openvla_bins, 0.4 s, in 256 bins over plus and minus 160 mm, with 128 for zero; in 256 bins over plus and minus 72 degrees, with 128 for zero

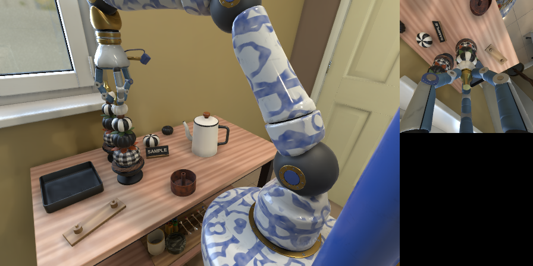R -245 -105 588, -5 88 47, -45 40 -80, 23, tips 0 -19 146, 17 10 147, -17 10 147. Base. Camera 1258, 4 -88 -47

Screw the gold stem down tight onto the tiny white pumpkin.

128 130 129 128 131 130 7 128 135 123 117 122 121 140 122 121 128 128 128
